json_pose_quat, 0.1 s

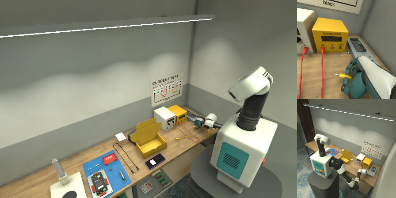R 423 -484 34, 26 31 -91, 71 -70 -3, 1, tips 18 34 106, 20 55 108, 7 45 62, -10 42 56, -22 41 51. Base. Camera -76 586 999, 63 -60 -50, -70 -71 -4
{"arm": {"position": [0.423, -0.484, 0.034], "rotation": [0.095, -0.903, -0.376, -0.185], "gripper": 0.001, "thumb": [0.018, 0.034, 0.106], "index": [0.020, 0.055, 0.108], "middle": [0.007, 0.045, 0.062], "ring": [-0.010, 0.042, 0.056], "little": [-0.022, 0.041, 0.051]}, "base": [0.000, 0.000, 0.000]}

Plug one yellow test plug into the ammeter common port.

{"arm": {"position": [0.438, -0.486, 0.042], "rotation": [0.102, -0.929, -0.299, -0.192], "gripper": 0.000, "thumb": [0.018, 0.043, 0.102], "index": [0.021, 0.047, 0.103], "middle": [0.007, 0.044, 0.063], "ring": [-0.010, 0.044, 0.055], "little": [-0.021, 0.041, 0.051]}}
